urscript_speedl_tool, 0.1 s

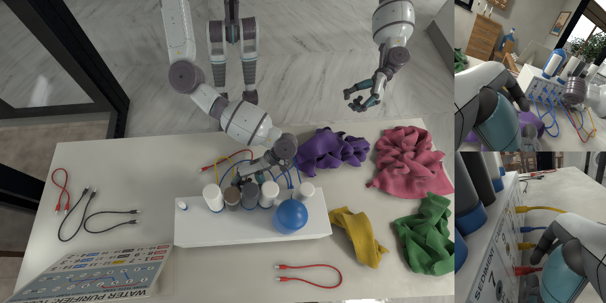R 30 937 259, -12 78 -61, -98 0 20, 7, tips 23 39 134, 26 77 135, 9 55 89. L 432 793 580, -87 46 -17, -10 17 98, 12, tips 24 -35 133, 26 -81 135, 8 -54 93. Base. Camera 970, -5 90 43, 100 5 0

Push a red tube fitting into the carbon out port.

speedl(in_tool([-0.011, 0.023, -0.099, 0.27, -0.03, -0.41]), a=5) # right
rq_move(223) # right
set_thumb([-0.004, 0.012, -0.007]) # right
set_index([0.001, -0.028, 0.007]) # right
set_middle([0.007, -0.003, -0.024]) # right
speedl(in_tool([0.064, -0.038, 0.212, 0.05, -0.15, -0.11]), a=5) # left
rq_move(230) # left
set_thumb([0.000, 0.000, 0.000]) # left
set_index([0.000, 0.000, 0.000]) # left
set_middle([0.000, 0.000, 0.000]) # left
set_base([0.000, 0.000, 0.00])
